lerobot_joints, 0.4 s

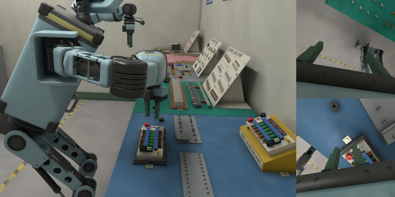R joints 118 57 -94 130 85 -87 23, 392 -232 867, 0 0 -100, 76 -65 0, 32. L joints 34 107 16 115 114 -101 29, 365 446 1070, 0 0 -100, 0 -100 0, 110. Torso joints 374. Base. Camera 220 -1155 1257, 16 93 -32, 99 -16 2
{"right_j1.pos": 117.5, "right_j2.pos": 57.5, "right_j3.pos": -93.7, "right_j4.pos": 130.5, "right_j5.pos": 85.4, "right_j6.pos": -86.5, "right_j7.pos": 23.4, "right_grip.pos": 29, "left_j1.pos": 34.1, "left_j2.pos": 106.7, "left_j3.pos": 15.9, "left_j4.pos": 115.3, "left_j5.pos": 114.3, "left_j6.pos": -100.8, "left_j7.pos": 29.2, "left_grip.pos": 100, "t1.pos": 373.7, "forward.pos": 0.0, "left.pos": 0.0, "turn_left.pos": 0.0}

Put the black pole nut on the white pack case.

{"right_j1.pos": 117.4, "right_j2.pos": 48.4, "right_j3.pos": -93.7, "right_j4.pos": 123.0, "right_j5.pos": 85.8, "right_j6.pos": -86.0, "right_j7.pos": -12.0, "right_grip.pos": 29, "left_j1.pos": 34.0, "left_j2.pos": 106.6, "left_j3.pos": 15.8, "left_j4.pos": 115.3, "left_j5.pos": 114.1, "left_j6.pos": -100.7, "left_j7.pos": 29.3, "left_grip.pos": 100, "t1.pos": 375.1, "forward.pos": -0.1, "left.pos": -0.2, "turn_left.pos": 0.0}
